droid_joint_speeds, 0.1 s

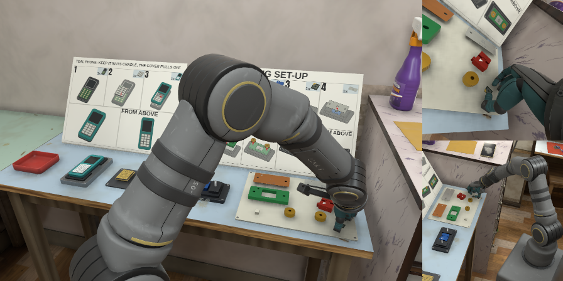R joints 26 28 -4 106 55 17 -69, 515 -202 1, 1 0 -100, 99 -16 1, 12, tips 15 22 90, 14 56 91, 5 37 63. Torso joints 429. Base. Camera -111 -244 504, 75 47 -46, 53 -85 -1

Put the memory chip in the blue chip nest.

[0.00, 0.01, 0.00, -0.01, 0.00, 0.00, 0.00, 0.85, 0.000, 0.000, 0.000, 0.000, 0.000, 0.000, 0.000, 0.000, 0.000, 0.000, 0.000, 0.000, 0.00]
